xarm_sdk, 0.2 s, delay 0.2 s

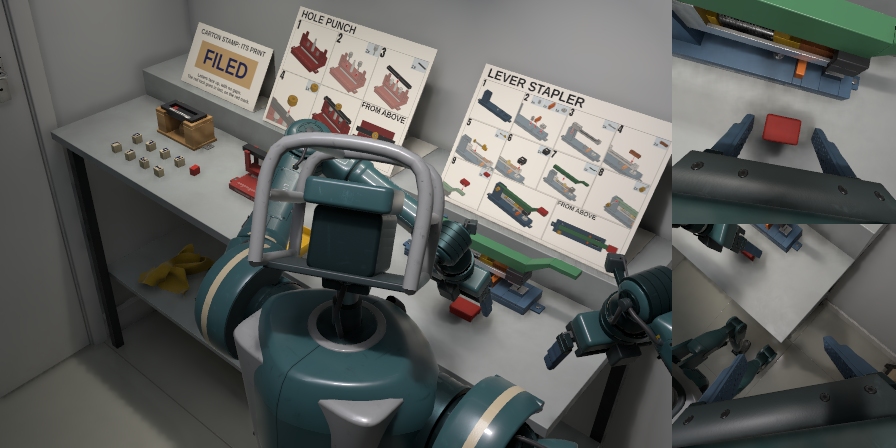R 318 -222 186, 26 33 -91, 80 -59 1, 105. L 459 64 36, 44 1 -90, 2 -100 0, 80. Base. Camera -511 -455 966, 61 54 -58, 66 -75 1
right.set_servo_cartesian([318.4, -221.5, 185.9, 179.1, -24.7, 53.9])
right.set_gripper_position(812)
left.set_servo_cartesian([459.1, 63.9, 35.7, 179.8, -26.4, 1.3])
left.set_gripper_position(619)
base.move(0.0, 0.0, 0.0)

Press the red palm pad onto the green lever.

right.set_servo_cartesian([318.3, -221.4, 186.3, 179.1, -24.7, 53.9])
left.set_servo_cartesian([458.9, 63.6, 24.0, 179.7, -26.5, 1.3])
